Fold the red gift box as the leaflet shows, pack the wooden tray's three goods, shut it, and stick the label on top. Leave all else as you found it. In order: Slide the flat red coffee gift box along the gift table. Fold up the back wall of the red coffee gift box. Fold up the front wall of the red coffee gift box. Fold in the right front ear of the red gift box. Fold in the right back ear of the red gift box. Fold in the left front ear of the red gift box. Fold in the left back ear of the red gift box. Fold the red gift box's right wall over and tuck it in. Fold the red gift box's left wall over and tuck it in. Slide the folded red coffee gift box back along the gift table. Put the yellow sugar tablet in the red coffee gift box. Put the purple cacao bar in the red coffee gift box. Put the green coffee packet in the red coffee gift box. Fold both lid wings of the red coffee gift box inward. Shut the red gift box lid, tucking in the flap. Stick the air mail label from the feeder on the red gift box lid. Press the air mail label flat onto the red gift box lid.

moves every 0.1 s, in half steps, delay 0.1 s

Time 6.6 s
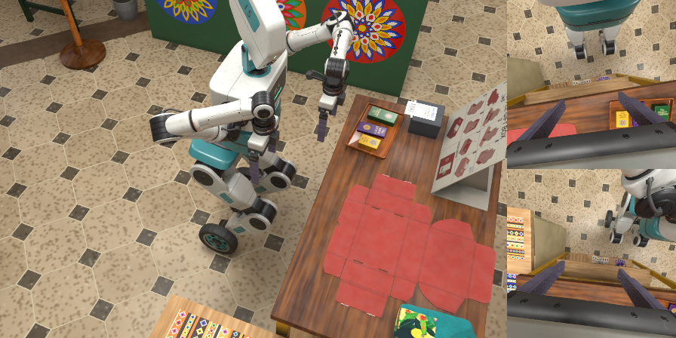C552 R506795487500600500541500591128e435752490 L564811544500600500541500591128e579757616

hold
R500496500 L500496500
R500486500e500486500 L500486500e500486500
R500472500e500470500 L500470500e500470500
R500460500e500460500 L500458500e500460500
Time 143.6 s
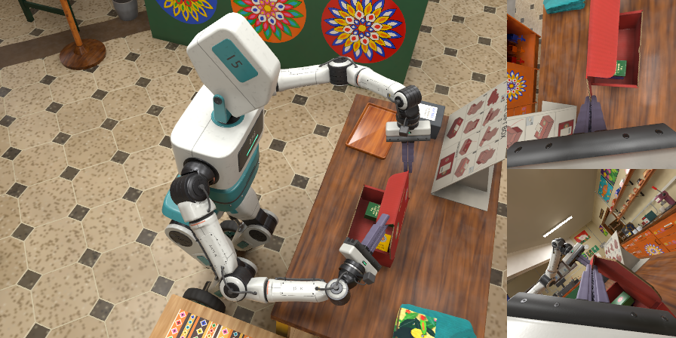C552 R596797439561479576559577475001e484828403 L624807489516595472404522518002e574767567

R498492501515502531500
R498490501515502531500
R498490501513502531500
R497492499513502531500
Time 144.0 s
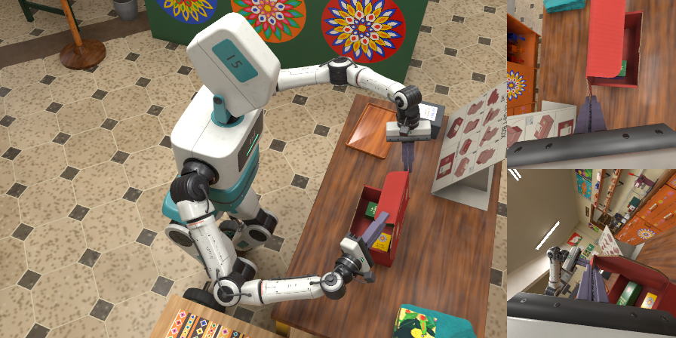C552 R595795440566486574537591484001e479825397 L624807489516595473404522518002e575767567

R496492500516502533520
R498492501517502536500
R500490500516500539540
R500490500516500539540
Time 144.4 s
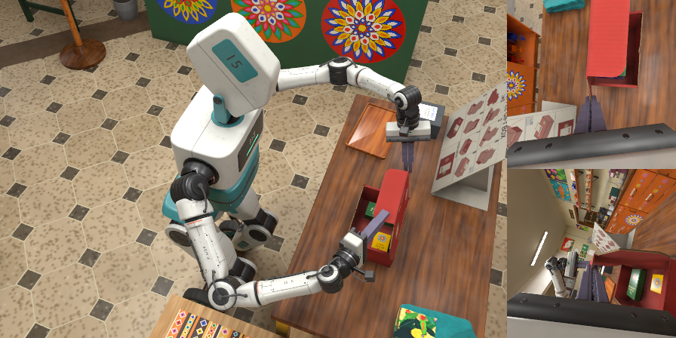C552 R595793440568496573511599495001e476818391 L624807489516595473404522518002e575767567

R500490500515502535540
R500494500508502520524
hold
R500502500
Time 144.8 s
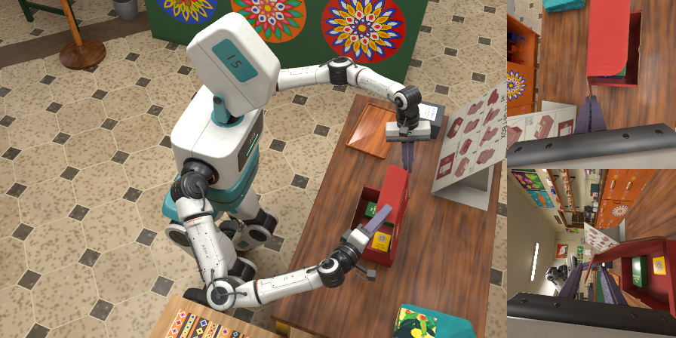C552 R595792440569504573490599504041e476810386 L624807489516595473404522518002e574767567

hold
hold
hold
R500498500505500511513
R497494497508500520514
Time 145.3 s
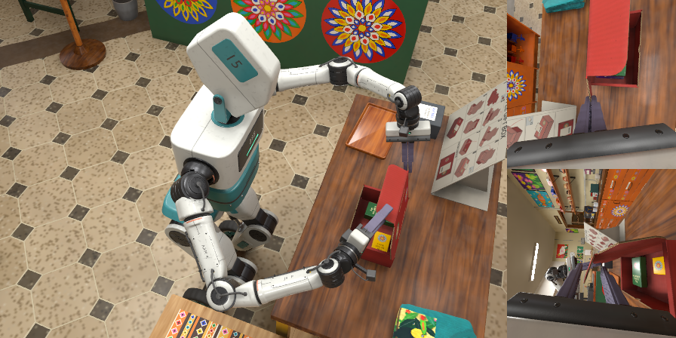C552 R595792440569504573489599504055e476810386 L624807489516595473404522518002e574767567

R479492476507500517500
R460492456505500511500
R450492447505498507500
R454492452498498505500
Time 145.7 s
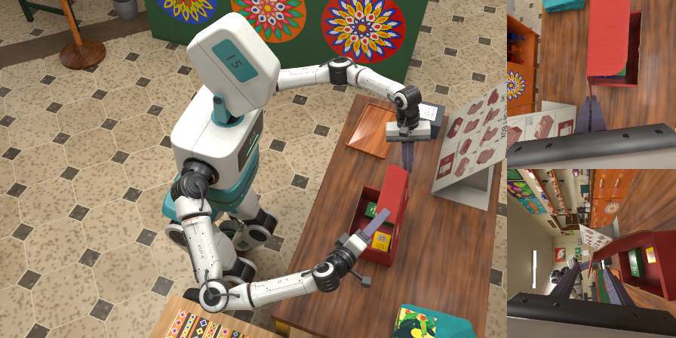C552 R589790433568508573478597509058e472806383 L624807489516595473404522518002e574767567

R474484469470496500500
R493476488442492496504
R501476493430486494500
R505478491430480492506
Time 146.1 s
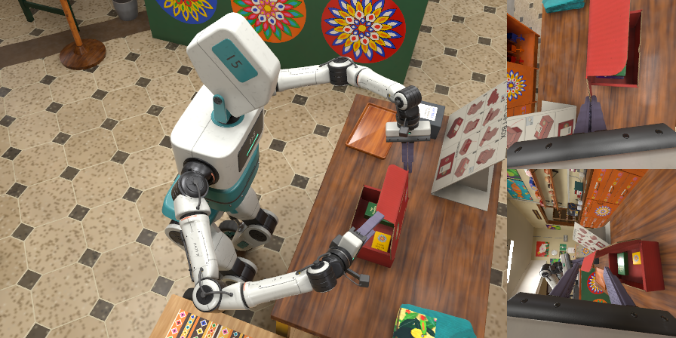C552 R584786427565529570479596480058e469797380 L624807489516595473404522518002e574767567

R509480490432474491500
R510482487434468493500
R510486487438462491500
R510490487442458490504
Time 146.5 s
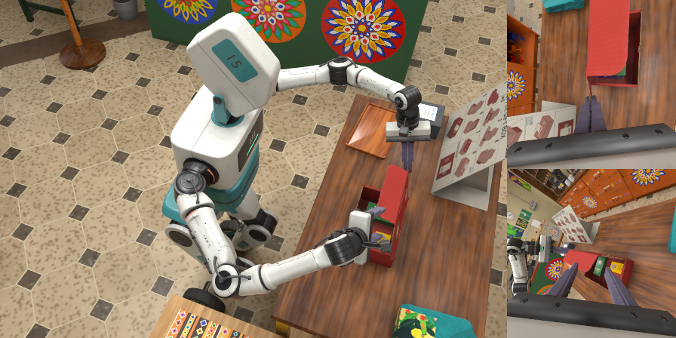C552 R586782425553559561496573432064e484783382 L624807489516595473404522518002e574767567

R512492486443456489500
R511494485444454491500
R511500485446450490500
R512504486450448488500
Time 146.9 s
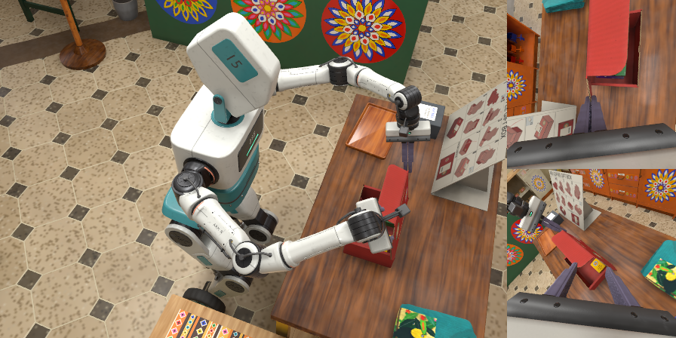C552 R588780421539579547529538412068e497769391 L624807489516595473404522518002e574767567

R512508486450446490500
R509512485450446490500
R507518486452444489500
R507522486455444490500
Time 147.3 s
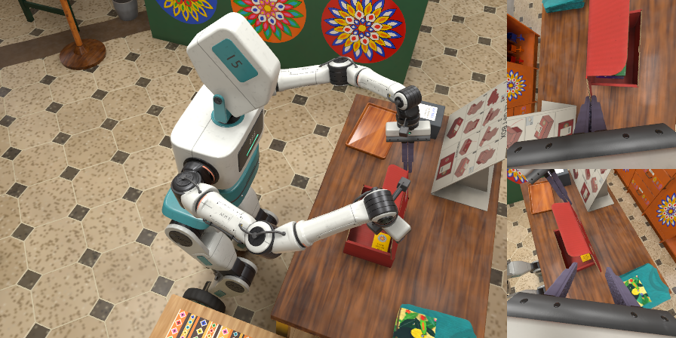C552 R590782418530591529566502424068e505760400 L624807489516595473404522518002e574767567

R504528488453444491500
R502538490456448492500
R509556496474468495500
R519572505
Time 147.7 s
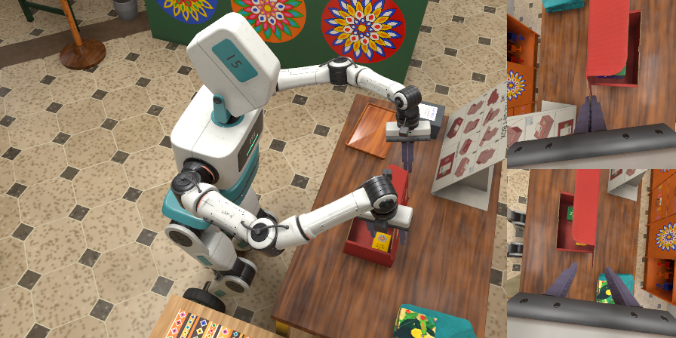C552 R591790416528596509589478460068e507760402 L624807489516595473404522518002e574767567

R523582508
R522576506500500500460
R512546504500500500460
R503514503500500500460
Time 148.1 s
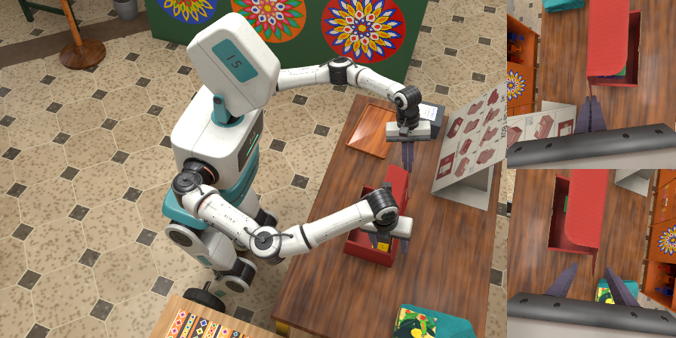C552 R596806417528596508590477462065e508768400 L624807489516595473404522518002e574767567

R500498500502500499460
R500498500502500499468
hold
hold
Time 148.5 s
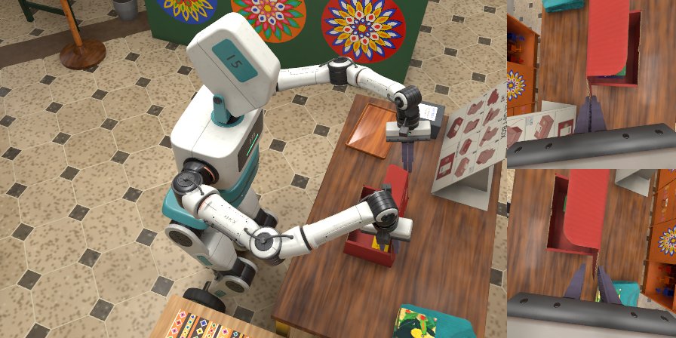C552 R596807417528596509590477462028e508769400 L624807489516595473404522518002e574767567

hold
R500500500
hold
R500502500500500500500
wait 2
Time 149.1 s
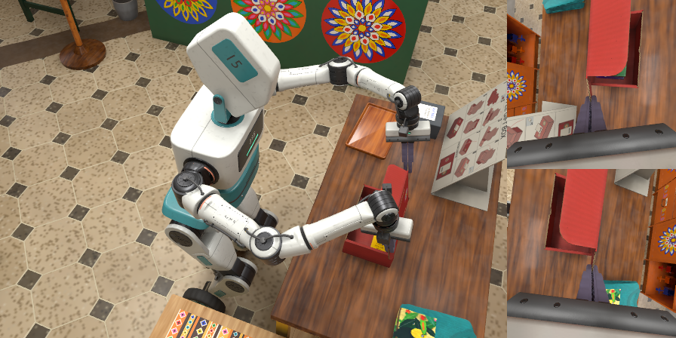C552 R596806417528596509589477461001e508769400 L624807489516595473404522519002e574767567

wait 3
R494504507504524498500 L497500499498488501500
R486506512510550498500 L494502500495476504500
R483506516512558497500 L488502498493468505500
R485506515513558499500 L486502497494462507500
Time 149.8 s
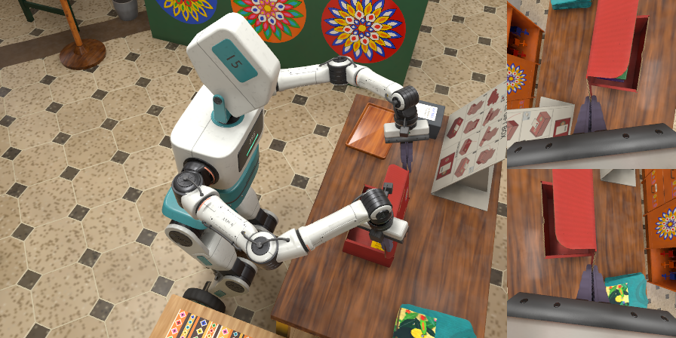C552 R594807419531595507577479440001e506770398 L623807489518594473402521507002e575767568

R488504518513558499500 L482500494492452508500
R491504521513560501500 L482500492492444508500
R492504523513560501500 L481500491493442509500
R494504522511558500500 L480500489493440509500
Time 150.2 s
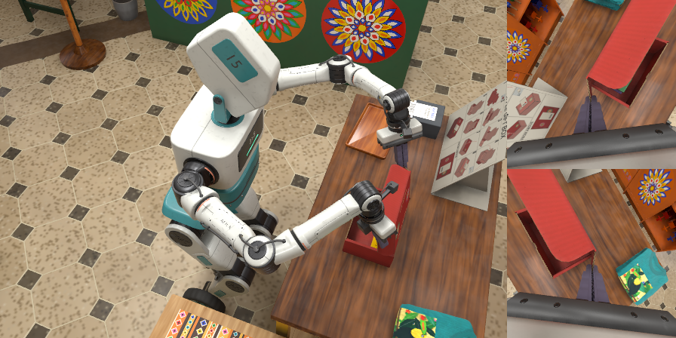C552 R592807422534594501541486410001e503771396 L619808488523594475406514469002e574768570

R497504523511558500500 L481500486492440508500
R499504524511558500500 L483500485492440508500
R500502526511558500500 L484500483492440506500
R503504527510558498500 L486500482492442506500
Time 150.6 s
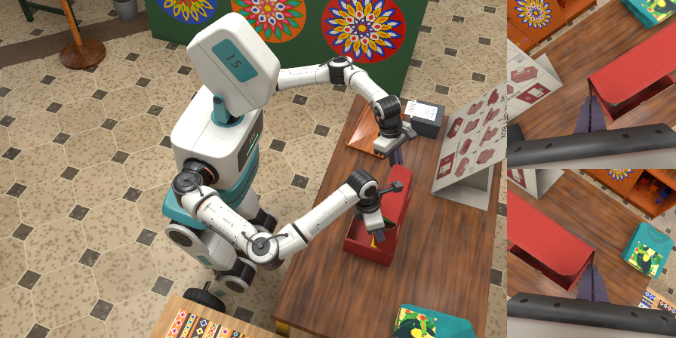C552 R591808427534594493498494400001e506771398 L615808485528594480429506430002e574767567

R504504526510560498500 L488500481492442506500
R505504524508556494500 L486502482492444501500
R493514516499536481500 L480510493488466486500
R483526511489518468500 L471522503485490469500
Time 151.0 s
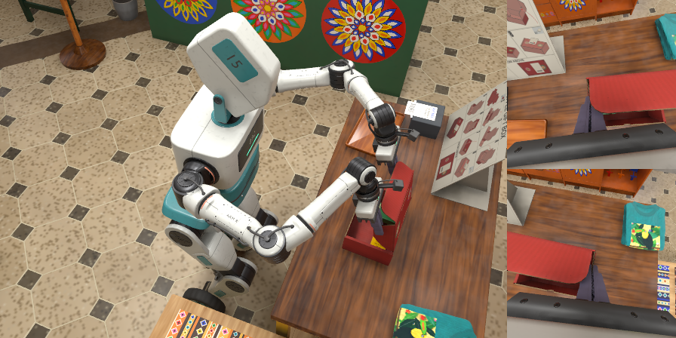C552 R591808432534593485459501409002e510770402 L613808481535593486464499407002e574765561

R476532510485504463500 L474528511485500463500
R477534507485500463500 L478530509485500463500e499518550
R479536507484500466500 L480532508485500463500
R482538508484500466500 L482534509485500463500
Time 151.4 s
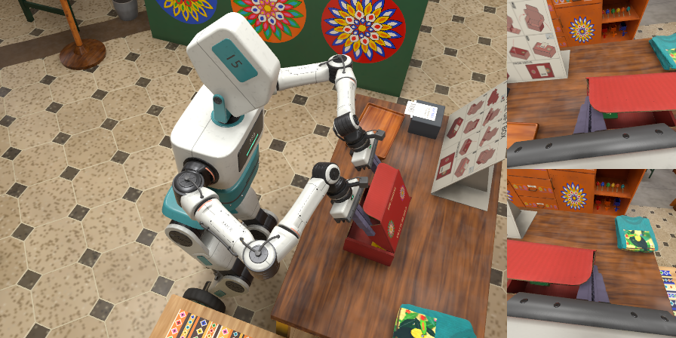C552 R587814435560575473456502410001e503776395 L607814483561576475465497406002e574770573

R483540507485500465500 L485536506485500463500
R484538504486500467500 L487532505488500466519
R491526504492500482500 L492520506495504478500
L500506504505506491500
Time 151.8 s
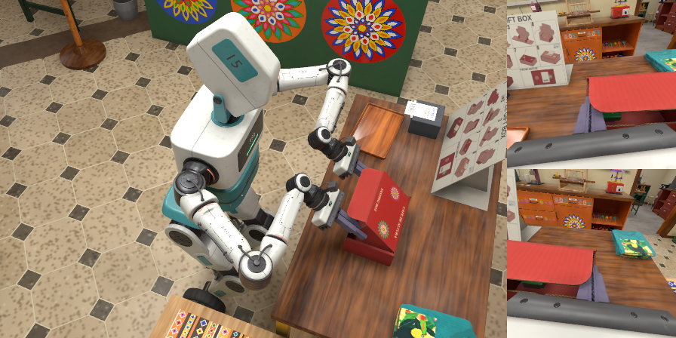C552 R583821436578552465457504410001e499785392 L603821484578553467464497407002e574778577

L503498501506504500500
hold
hold
L499498503
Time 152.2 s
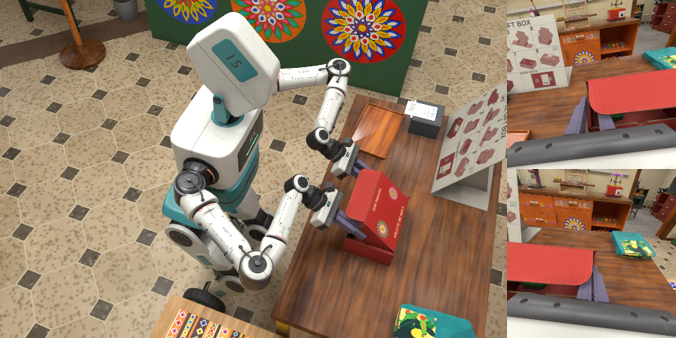C552 R583821436578552465457504410001e499786392 L604821485578552467461499408021e574779578

L479486511
L460472519
L461470531e495478515
L474476543
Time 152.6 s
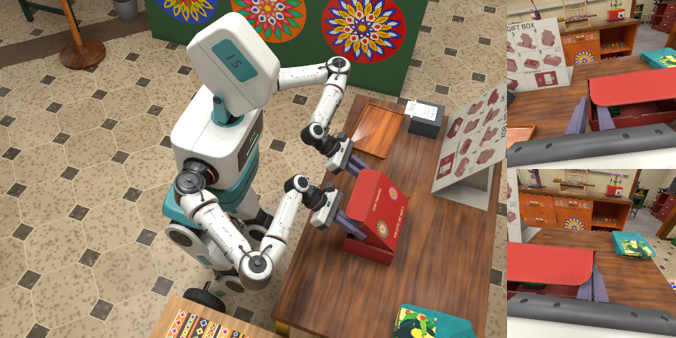C552 R583821436578552465457504410001e499786392 L598817488578553467461500408021e574778579

L494484559
L511486569505502502500
L513480553527514513500
L507466527547526524512
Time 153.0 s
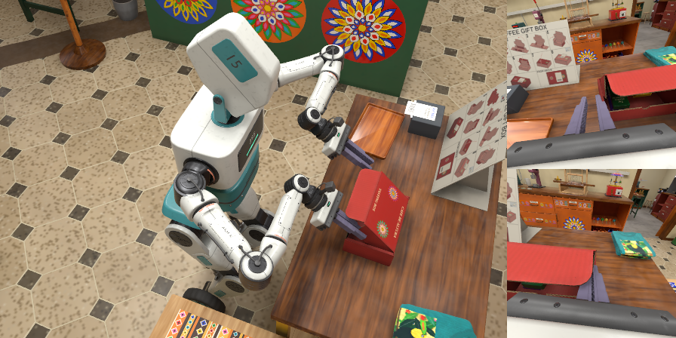C552 R583821436578552465457504410001e499787392 L597814501576556468459503409021e570775592

L501454508553536530500
L497452499552540531524
L496450491547546530500
L494450481542550533513
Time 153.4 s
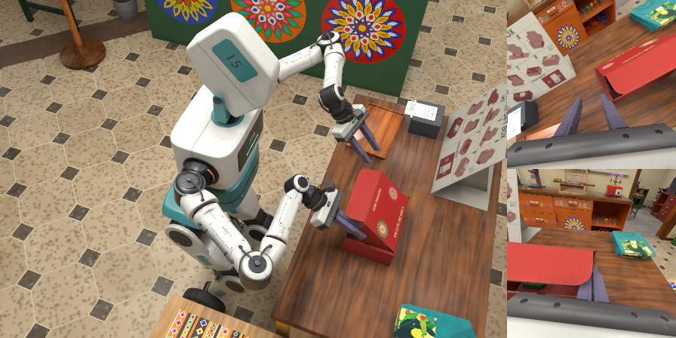C552 R583821436578552465457504410001e499787392 L597803503554581476433523429045e568762594

L492452471535554531500
L492456460529558529506
L492464449522562528500
L490474439514564524500
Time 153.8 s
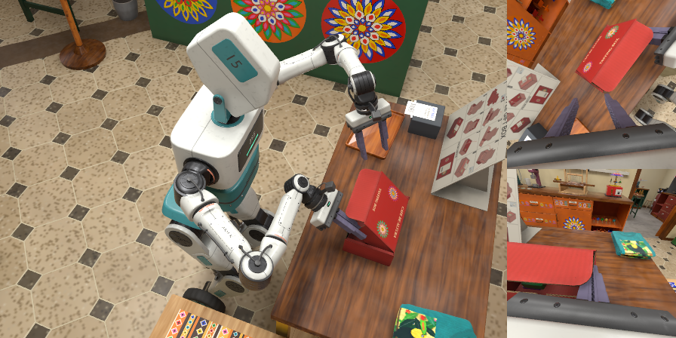C552 R583821436578552465457504410001e499787392 L596792495523596482406517470064e570754580

L491494430506564519500
L490512424499564518500
L489532422495562513500
L490544428490554506500
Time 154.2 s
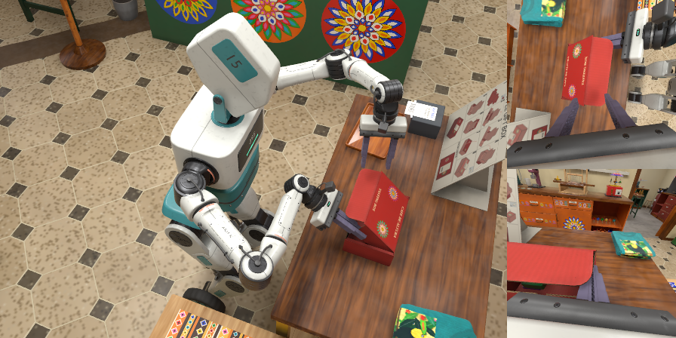C552 R583821436578552465457504410001e499787392 L593792480498598480402502520064e571754560

L492532456492532501500
L498510486496510500500
hold
L503500501500500500500
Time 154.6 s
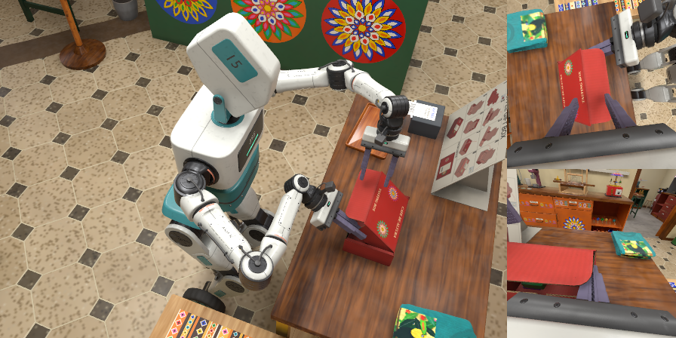C552 R583821436578552465457504410001e499787392 L592797472491597477408501539064e572759552

hold
hold
L499512503
R499506498502500504519 L500522504
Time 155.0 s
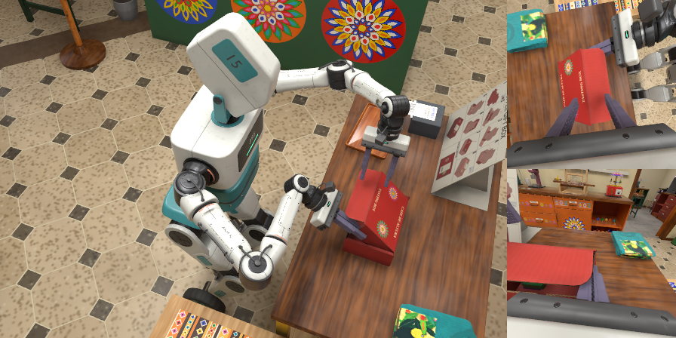C552 R583821436578552465457504410001e499787392 L592798472491597477408501539064e572759552

L502526504
L501524502
L499516503
hold
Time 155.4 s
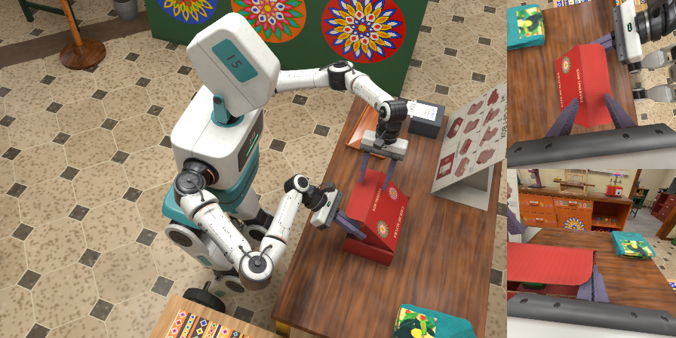C552 R583821436578552465457504410010e499787392 L592803472491597477408501539064e573762554

hold
R498496501
R480484508
R459470515
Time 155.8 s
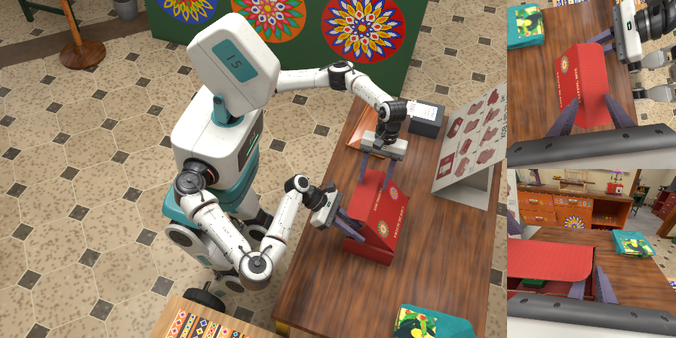C552 R582821437577553465457504410020e499787392 L592803473491597477408501539064e573762555

R451468507 L500504500
R450474490 L500508500
R452484463500500500500 L498512501
R465490441501500502504 L498512501
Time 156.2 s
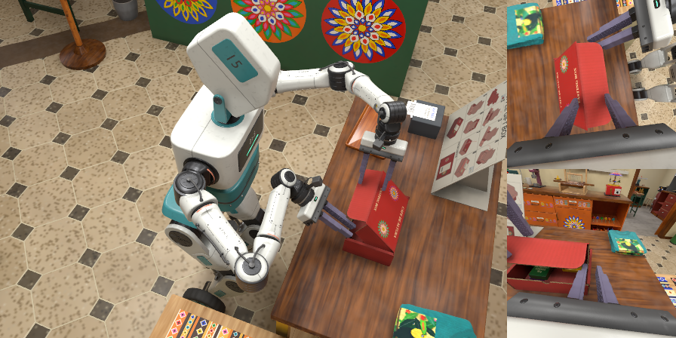C552 R571815436577553466457504410020e496784390 L592804473491597477408501539064e573762555

R508492430507502517500 L498512501
R553488428514502533527e477460486 L498516501
R577482440519502540500 L498520501
R583476455522500538540 L499518503
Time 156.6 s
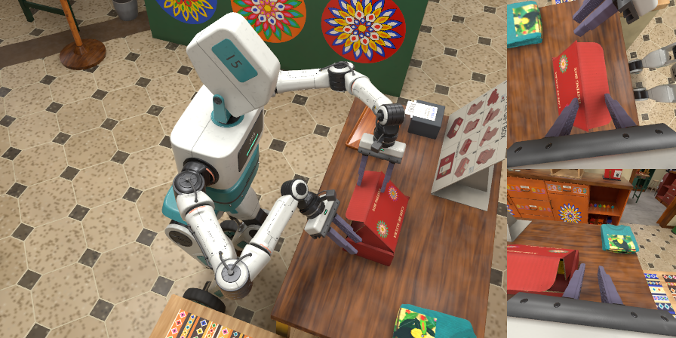C552 R576812421567567469455503411041e485779383 L591807473492597477408501539064e573764556

R586476478523498534529 L501516502
R585478497521496530521 L500516500
R588490524521494526500 L500512500
R592506549521490519500
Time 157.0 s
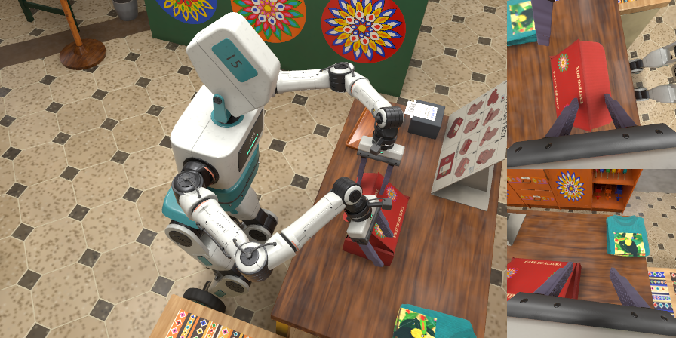C552 R595807417547587484456507411090e498772391 L591810473492597477408501539064e574765557

R588526566517488510500
R580546573514488503500
R572564574511486495500
R564574571508486492500
